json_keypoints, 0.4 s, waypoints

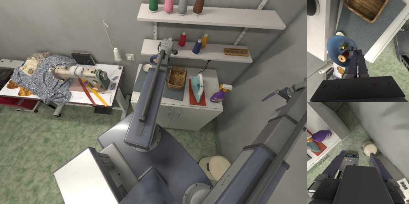R 793 -170 318, 0 0 -100, 0 -100 0, 80. L 460 526 331, 10 31 -95, -29 -90 -32, 2. Camera 2 50 999, 30 36 -88, 77 -64 0
{"right": {"points": [792.9, -169.5, 438.3, 792.8, -119.5, 318.2, 792.8, -219.5, 318.3]}, "left": {"points": [447.9, 488.9, 444.5, 456.5, 515.9, 327.3, 462.9, 535.9, 334.5]}}

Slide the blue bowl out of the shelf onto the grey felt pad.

{"right": {"points": [793.1, -169.9, 337.9, 793.0, -119.9, 217.9, 793.0, -219.9, 217.9]}, "left": {"points": [448.8, 490.0, 343.7, 457.2, 516.9, 226.7, 463.0, 535.0, 233.0]}}
